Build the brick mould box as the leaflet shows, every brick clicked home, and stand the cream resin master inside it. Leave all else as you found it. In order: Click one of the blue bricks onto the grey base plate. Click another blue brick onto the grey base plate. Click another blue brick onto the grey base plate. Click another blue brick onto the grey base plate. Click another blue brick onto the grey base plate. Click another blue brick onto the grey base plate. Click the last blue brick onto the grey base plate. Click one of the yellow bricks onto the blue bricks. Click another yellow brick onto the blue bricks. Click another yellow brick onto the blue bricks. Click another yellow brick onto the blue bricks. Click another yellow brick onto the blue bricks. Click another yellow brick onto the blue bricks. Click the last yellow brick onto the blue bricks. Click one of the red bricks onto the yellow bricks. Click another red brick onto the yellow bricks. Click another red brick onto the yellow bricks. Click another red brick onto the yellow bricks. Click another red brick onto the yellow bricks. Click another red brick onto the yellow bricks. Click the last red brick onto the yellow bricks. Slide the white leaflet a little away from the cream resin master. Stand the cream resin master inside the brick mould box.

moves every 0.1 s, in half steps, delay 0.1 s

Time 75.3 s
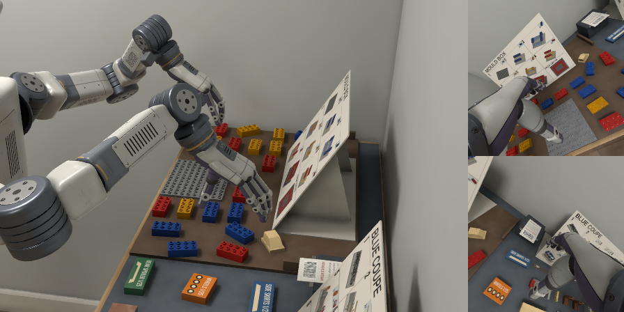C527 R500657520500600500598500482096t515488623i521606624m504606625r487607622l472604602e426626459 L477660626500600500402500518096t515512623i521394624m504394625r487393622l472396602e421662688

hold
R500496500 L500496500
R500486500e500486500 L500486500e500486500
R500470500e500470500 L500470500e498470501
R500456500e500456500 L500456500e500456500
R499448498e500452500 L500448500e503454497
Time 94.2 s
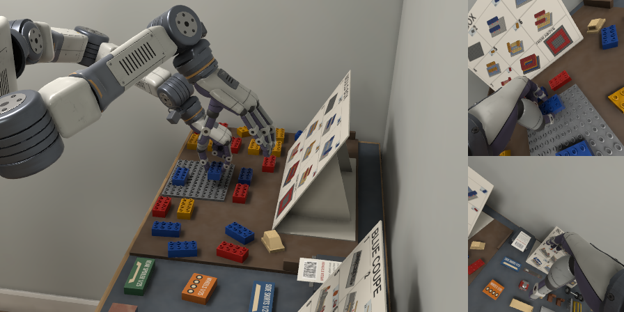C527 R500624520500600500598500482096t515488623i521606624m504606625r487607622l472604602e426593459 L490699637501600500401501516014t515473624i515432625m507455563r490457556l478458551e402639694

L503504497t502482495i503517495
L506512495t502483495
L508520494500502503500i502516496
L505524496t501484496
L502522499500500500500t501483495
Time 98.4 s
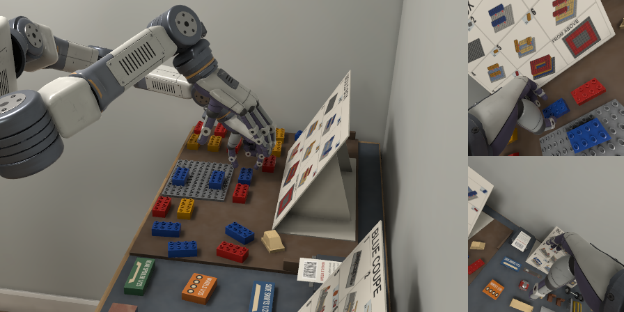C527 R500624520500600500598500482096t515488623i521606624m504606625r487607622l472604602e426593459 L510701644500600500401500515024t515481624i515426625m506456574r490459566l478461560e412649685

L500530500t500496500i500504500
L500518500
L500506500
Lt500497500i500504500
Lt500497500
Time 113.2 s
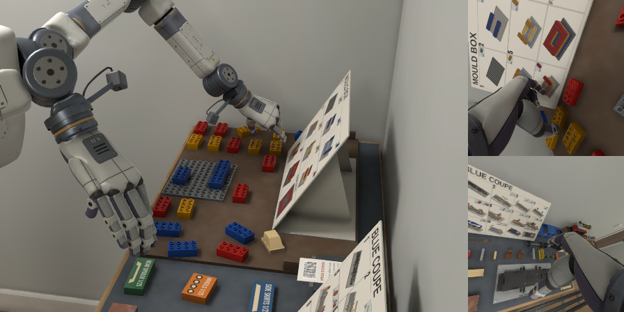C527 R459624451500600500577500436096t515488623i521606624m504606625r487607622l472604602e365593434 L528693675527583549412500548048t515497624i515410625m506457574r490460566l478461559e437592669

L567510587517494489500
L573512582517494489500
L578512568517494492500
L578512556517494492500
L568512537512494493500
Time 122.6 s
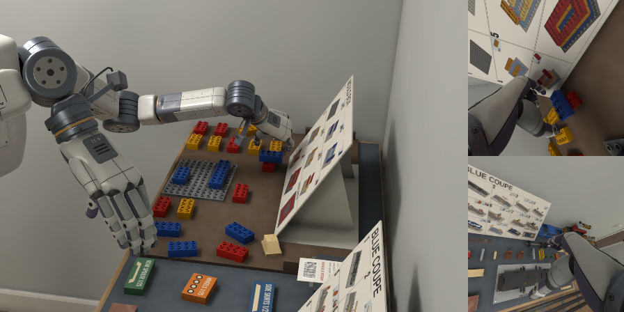C527 R459624451500600500577500436096t515488623i521606624m504606625r487607622l472604602e365593435 L529695664497578563401488511048t515497624i515410626m506456573r490460564l478460558e429670656

Re504498492 Le602604272
Re504498492 Ll500501501e602604272
Re504496492 Le602604272
Re502496490 Le602604272
Re502498490 Le602604272
Re502498490 Le602604272
Re502498490 Le602604272
Re502498490 Le602604272
L500500500500500500500
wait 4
L492494478493508501500t500491500i500508500
L483490457484518500500t500489500i500511500
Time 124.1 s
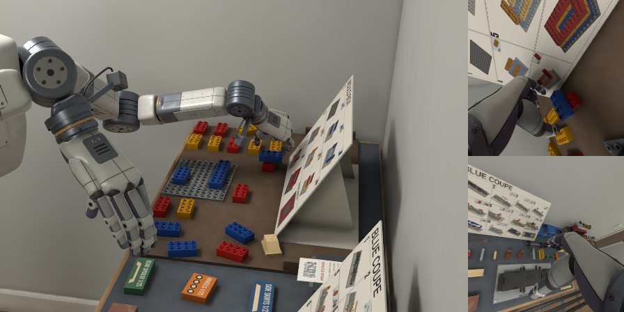C527 R459624451500600500577500436096t515488623i521606624m504606625r487607622l472604602e365594435 L529695663498578562401488511048t515497624i515410626m506456574r490460566l478461560e429670656

L480488449482520499500t500489500i500510500
L482490453483518501500t500498500i500502500
L485492456484518503500t501486498i501513498m500500498r500500498l501499498
L486494457484518503500t500498500i500504500m500500501r501500500l501500500
L486496457484518503500t500498500m500500501r500500501e488502502
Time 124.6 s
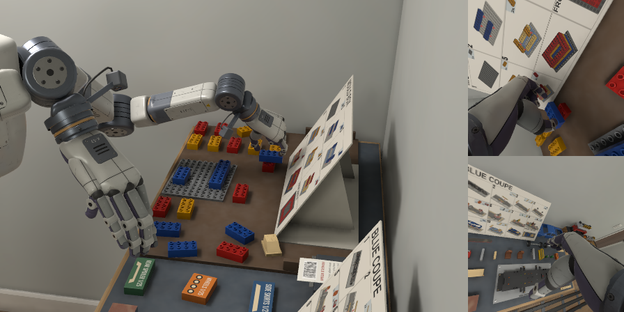C527 R459624451500600500577500436096t515488623i521606624m504606625r487607622l472604602e365594435 L525693651507586550405491529025t515481624i516425625m506456573r490460565l479461559e425672655

L485496456484520503500r500500501
L484496454485520504500
L484496454484520505500
L485498453484518505500
L487500454484518505500
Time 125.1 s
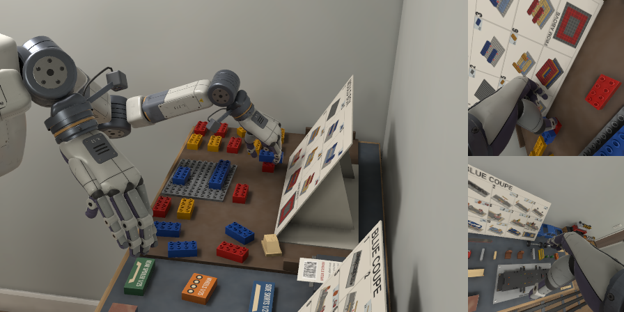C527 R459624451500600500577500436096t515488623i521606624m504606625r487607622l472604602e365593435 L522692639512593536411493546027t515483624i515424626m506456575r490460566l479461560e423673655

L487502454485520507500
L485502456485520507500
L484502454485520507500e503500500
L487504454485520507500
L487506454485520510500
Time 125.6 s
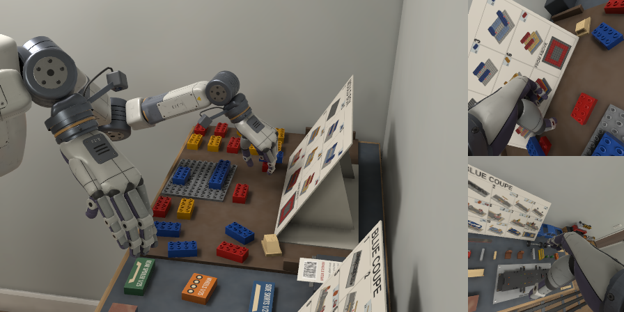C527 R459624451500600500577500436096t515488623i521606624m504606625r487607622l472604602e365594435 L518693626512597522421496561027t515483624i515424626m506456575r490460566l479461560e423674654

L487506454485520510500
L488506456486518508500
L489508460489518509500
L489508460489516509500
L489508460489518509500
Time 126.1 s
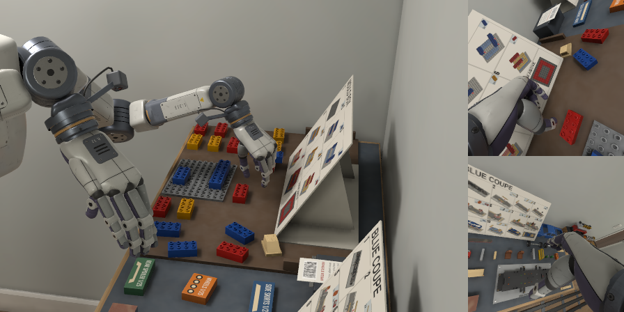C527 R459624451500600500577500436096t515488623i521606624m504606625r487607622l472604602e365594435 L515695615507599509432498574027t515483624i515424626m506456575r490460566l479461560e425675653

L487510459488518510500
L489512460488518510500
L493518472492512506500
L497522487
L499516498
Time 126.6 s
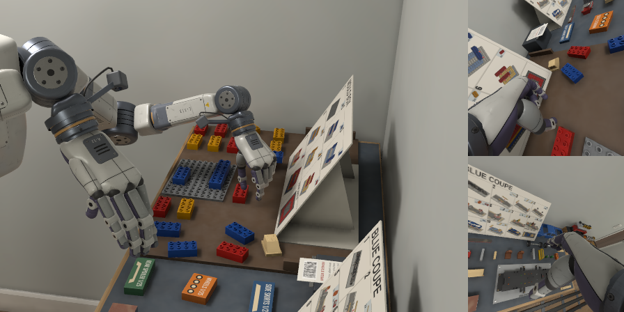C527 R459624451500600500577500436096t515488623i521606624m504606625r487607622l472604602e365594435 L512698605500600500443500582027t515483624i515424626m506456575r490460566l479461560e428675650

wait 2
L500500500
hold
Re497492497 L497490503496500498500e489490499
L489470512489498493500
L481446521480498488500
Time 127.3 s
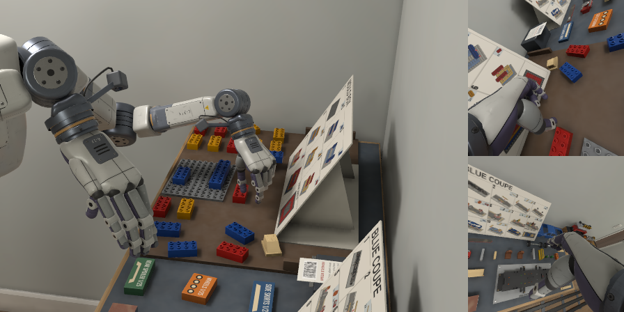C527 R459624451500600500577500436096t515488623i521606624m504606625r487607622l472604602e365593435 L512699605501600499443501582027t515483624i515424626m506456575r490460566l479461560e427676650

L473432527475498484500
L473422530472496481500
L471424531471496480500
L469430532470496478500
L469436532470498478500
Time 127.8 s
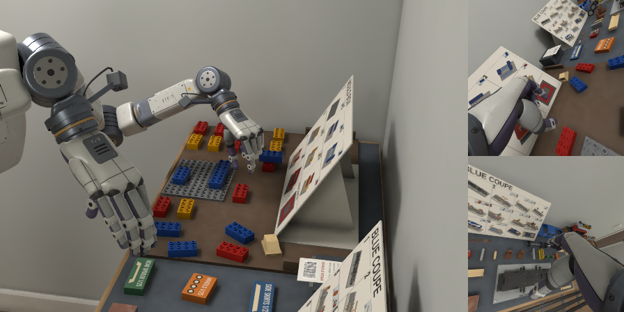C527 R459624451500600500577500436096t515488623i521606624m504606625r487607622l472604602e364593435 L507682611516596479442527577027t515483624i515424626m506456575r490460566l479461560e416679649

L469444532470498478500
L471454531470496478500
L473466530471496480500
L473476527472498481500
L478486523476498483500
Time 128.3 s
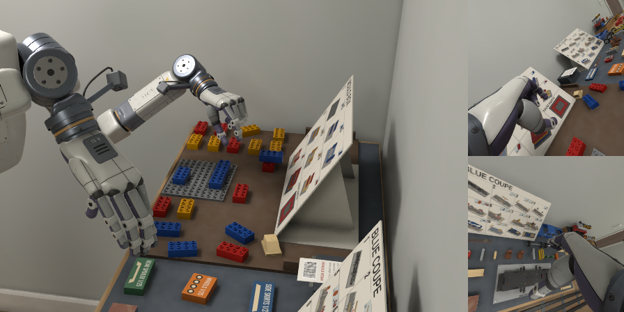C527 R459624451500600500577500436096t515488623i521606624m504606625r487607622l472604602e364593435 L499668618535582456449557565027t515483624i515424626m506456575r490460566l479461560e406686642

L482494519480498485500
L487500513487498490500
hold
L498500501
hold
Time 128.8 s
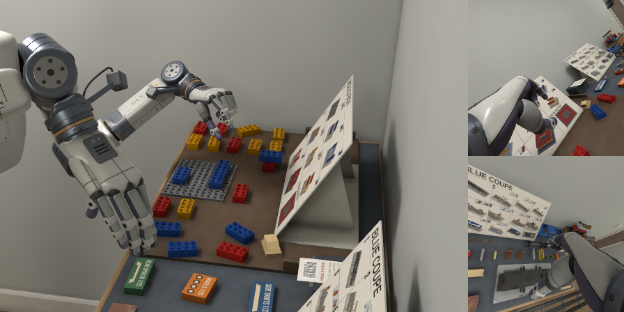C527 R459624451500600500577500436096t515488623i521606624m504606625r487607622l472604602e365593435 L495666622545571446455571555027t515483624i515424626m506456575r490460566l479461560e402690636

L500500500
hold
L502498499499500498500
L504492499498500494500
L507482497497498490500e500500500
L510470497495496484500e493496508
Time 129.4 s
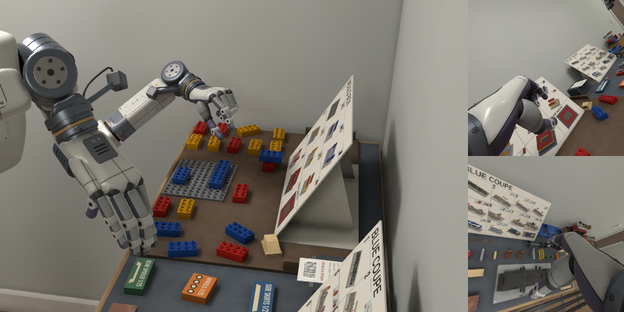C527 R459624451500600500577500436096t515488623i521606624m504606625r487607622l472604602e365593435 L496664622546569445457572554027t515483624i515424626m506456575r490460566l479461560e403690636

L513458497494494477500e490494513
L516448497490492472500e488492514
L517440496488490469500e485490517
L517432499485488466500e484490518
L518426503484484464500e482488519
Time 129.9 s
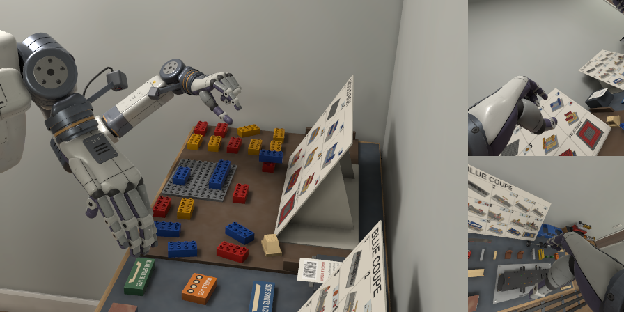C527 R459624451500600500577500436096t515488623i521606624m504606625r487607622l472604602e365592435 L501651621564553444471584546027t515483624i515424626m506456575r490460566l479461560e400688639

L517422509480480465500e482486522
L518422516477476468500e480484523
L519426523475472472500e480484523
L519432531476468476500e480482523
L518442539473464483500e479480525
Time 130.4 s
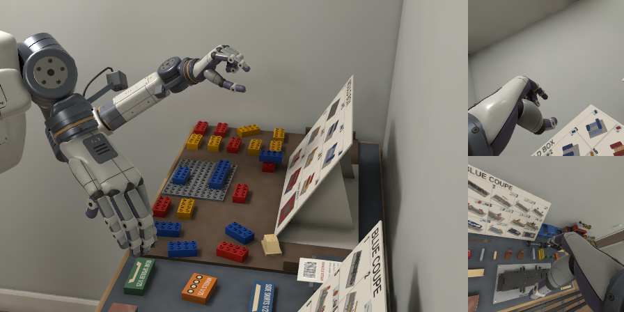C527 R459624451500600500577500436096t515488623i521606624m504606625r487607622l472604602e365593435 L506631625585523453489596526027t515483624i515424626m506456575r490460566l479461560e395684645

L521456545473462491500e479478525
L523474551474460500500e480478523
L525494554476458509500e480476523
L525514554478458518500
L521534552482460525500e482474522
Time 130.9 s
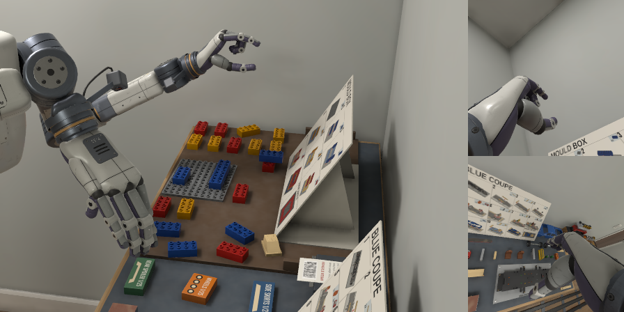C527 R459624451500600500577500436096t515488623i521606624m504606625r487607622l472604602e365593435 L512623638597514481486599501027t515483624i515424626m506456575r490460566l479461560e390678652

L516552546483460534500e482476522
L511568540488464540500e483476521
L503580533492468545500e485474522
L496584527495474548500e486474521
L487586518498478548500e488474520
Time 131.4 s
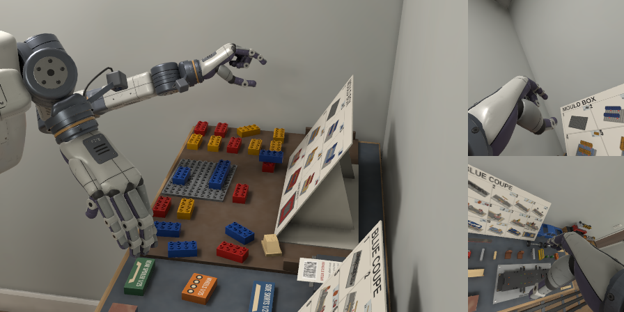C527 R459624451500600500577500436096t515488623i521606624m504606625r487607622l472604602e364593435 L514640650590544507458589482027t515483624i515424626m506456575r490460566l479461560e386672657

L480584513499482547500e490476516
L476578509502486544500e491478515
L475568504501490540500e493480513
L474558503502492534500e494484512
L476546502503494529500e496486511
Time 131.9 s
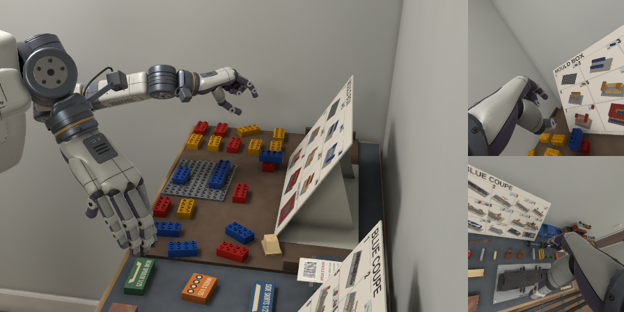C527 R459624451500600500577500436096t515488623i521606624m504606625r487607622l472604602e365592435 L508661653565574517431567474027t515483624i515424626m506456575r490460566l479461560e383666661

L482534499502498522500e498490507
L489520499501498514500
L494510499
hold
L500500500
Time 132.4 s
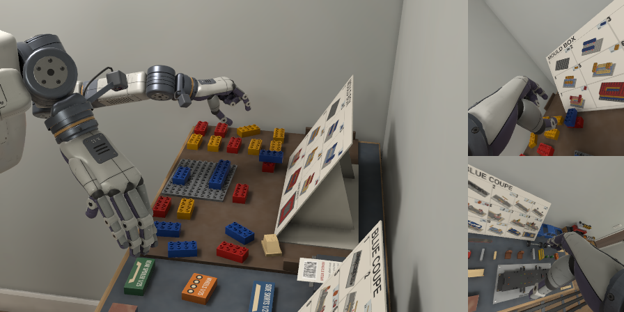C527 R459624451500600500577500436096t515488623i521606624m504606625r487607622l472604602e365592435 L504668653554582519423557473027t515483624i515424626m506456575r490460566l479461560e382664663

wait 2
Re499492498 L507504502498492504500e516496495
L517510505496482511500
L526514507494472515500
L530520509491468517500
L527516509491472515500
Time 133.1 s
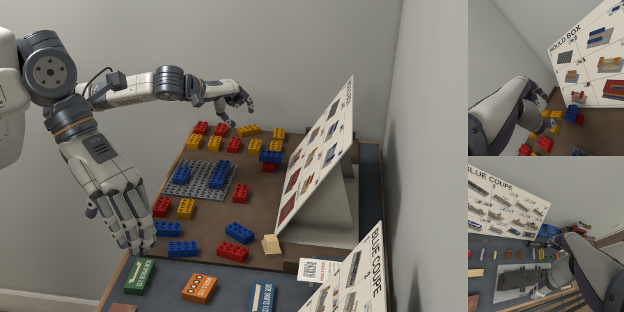C527 R459624451500600500577500436096t515488623i521606624m504606625r487607622l472604602e364591435 L507670654545586523424551460027t515483624i515424626m506456575r490460566l479461560e390665662

L522512508494476512500
L516510507495480509500
L515510506495480509500
L517512505492482509500
L518514506492482509500
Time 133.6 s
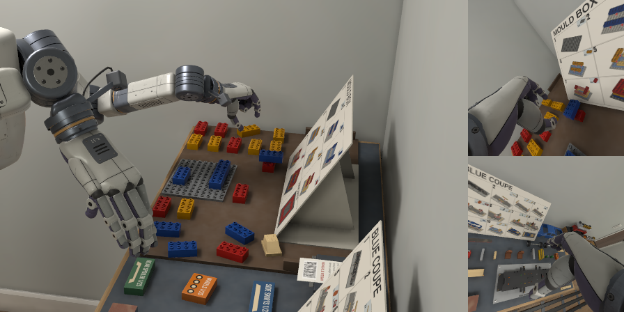C527 R459624451500600500577500436096t515488623i521606624m504606625r487607622l472604602e364591435 L511674656531592525429540442027t515483624i515424626m506456575r490460566l479461560e405668661

L518514506493482508500
L516512507493480508500e542494495
L516512507493480508500
L516514507492480509500
L518514506491482508500
